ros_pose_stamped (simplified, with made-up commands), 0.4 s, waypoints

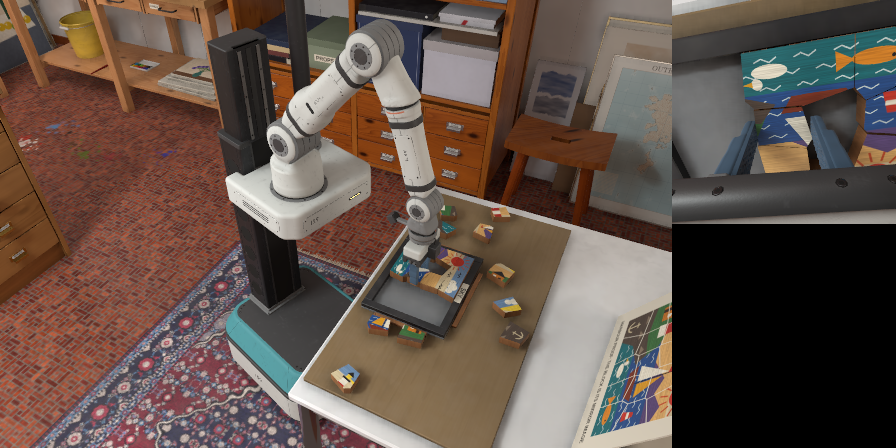R 469 54 45, 1 -1 -100, -23 97 -1, 51. Base. Camera 1089 -761 1078, -58 50 -65, 68 73 -4
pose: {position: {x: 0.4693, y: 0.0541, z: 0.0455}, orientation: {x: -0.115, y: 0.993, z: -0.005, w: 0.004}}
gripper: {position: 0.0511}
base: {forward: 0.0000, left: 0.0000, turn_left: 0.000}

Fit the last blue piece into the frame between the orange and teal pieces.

pose: {position: {x: 0.4693, y: 0.0541, z: 0.0456}, orientation: {x: -0.115, y: 0.993, z: -0.002, w: 0.001}}
gripper: {position: 0.0661}
base: {forward: 0.0007, left: 0.0000, turn_left: 0.000}
